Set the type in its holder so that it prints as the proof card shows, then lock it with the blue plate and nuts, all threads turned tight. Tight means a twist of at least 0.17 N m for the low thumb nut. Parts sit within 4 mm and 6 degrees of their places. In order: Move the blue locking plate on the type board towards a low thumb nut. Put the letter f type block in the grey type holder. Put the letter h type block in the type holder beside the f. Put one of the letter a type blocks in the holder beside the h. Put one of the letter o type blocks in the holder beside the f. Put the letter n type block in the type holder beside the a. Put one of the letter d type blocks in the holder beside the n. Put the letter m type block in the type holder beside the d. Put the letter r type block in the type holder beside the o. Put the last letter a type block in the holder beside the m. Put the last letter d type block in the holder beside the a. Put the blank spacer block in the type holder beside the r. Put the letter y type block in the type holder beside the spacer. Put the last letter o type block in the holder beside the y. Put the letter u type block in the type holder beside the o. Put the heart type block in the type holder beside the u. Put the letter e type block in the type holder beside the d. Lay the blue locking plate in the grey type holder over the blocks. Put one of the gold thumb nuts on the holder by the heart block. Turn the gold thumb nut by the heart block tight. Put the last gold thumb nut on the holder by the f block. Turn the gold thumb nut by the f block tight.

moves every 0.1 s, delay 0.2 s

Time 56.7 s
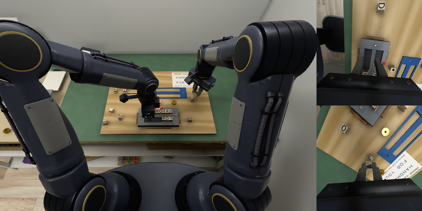C556 R545648364500600500426500567017e547539304 L487650335501600500495500600033e438541305 E500558

R461499483500450501500 L445500504500496501500
R462499483499452500500 L455500503500497500500
R463499484500452500500 L467504501500497500500
R462500483500451500500 L478510500
R463500484499452501500 L489510500500499501500
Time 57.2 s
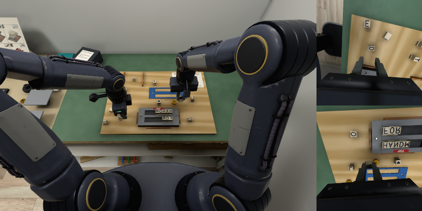C556 R525648356501600500401501486017e547538301 L460650337501600500487500599033e423538295 E500558

R461500484499451501500 L495506500
R462499484500452500500
R462499483500451500500
R466499485500456501500
R470500487500462501500e490505505
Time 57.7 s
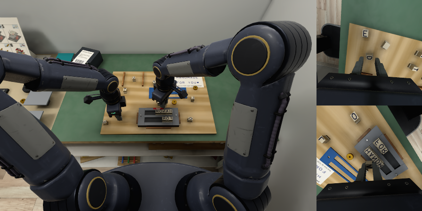C556 R505649348501600500447500415017e545539303 L456654338500600500486500599033e421539295 E500558

R478500491500473500500
R486501493500482500500
R493507496500490500500
R498515498500496501500
R500516499
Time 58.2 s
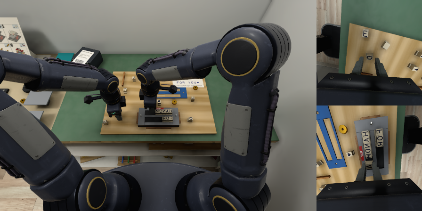C556 R493649343501600500498500400017e541541305 L456654338500600500486500599033e422539295 E500558

R501509499
hold
hold
hold
hold
hold
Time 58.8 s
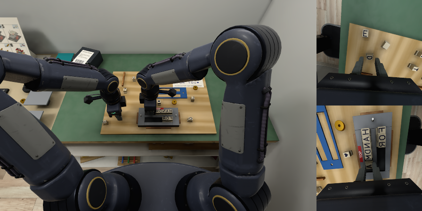C556 R492654343500600500500500400017e539543308 L456654338500600500486500599033e422539295 E500558

R502499499 L502499499
hold
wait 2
R502500500 L500507500500499500500e497505507
R504501500500499499500 L500513500
R504504500 L501514500500499500500
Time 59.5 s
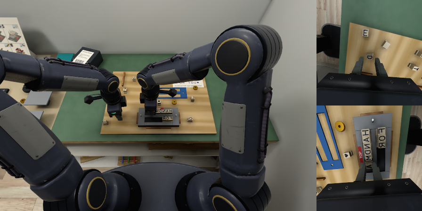C556 R493654343500600500500500400017e539543307 L456654338500600500486500599033e422539295 E500558

R502506499 L501510499
R502506498
R503505499 L500501499
hold
hold
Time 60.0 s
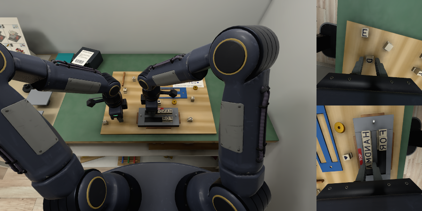C556 R494656343501600500501500400017e539544308 L456659338500600500485500599033e422542300 E500558

hold
R501499499501500500513 L501499499500500500467
hold
hold
hold
hold
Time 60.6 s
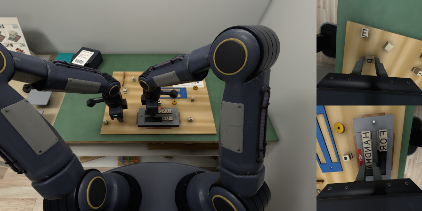C556 R494657343500600500500500400017e539543308 L456659338500600500485500599033e422542299 E500558

hold
R500495499 L500493499
R501488499 L500480499
R504483499500503500500 L502472500501496500500
R509485498500508500503 L504473500500490500500
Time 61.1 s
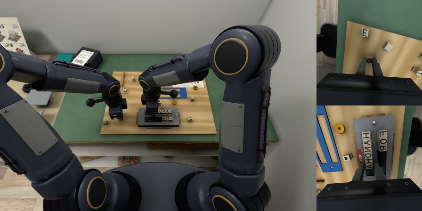C556 R494656343501600500500500400030e539543308 L456658338500600499485501599017e422542299 E500558

R520491496500518500500 L509482500500479500500
R533496495500531500500 L514491502500465500500
R542499493500540500500 L518498502500455500500
R546499492500544500500 L520500502500450500500
R547498491500544500500 L520499502500449500500
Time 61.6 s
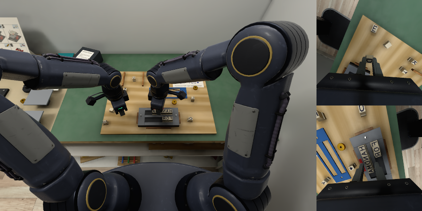C556 R504651342501600500469500405032e544539303 L460648339500600500449500586017e423537293 E500558

R548497491500545500500 L520499502500447500500
R548497492500545500500 L520499502500447500500
R546496492500545500500 L520500503500449500500
R542496493500541500500 L519499503500449500500
R536496494500534499500 L519500502500448500500
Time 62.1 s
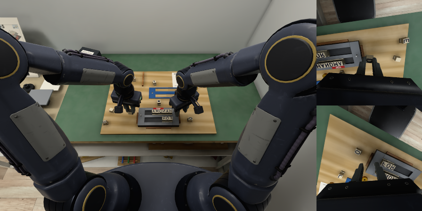C556 R528650338500600500410500456033e553533293 L470648340500600500401500512017e434536296 E500558

R528497495500526499500 L520499502500447500500
R518498496500517500500 L520500502500447500500
R509499498500509500500 L519499503501448500500
L519499502501449500500
R500500499500501499500 L518499502501452500500e522500499
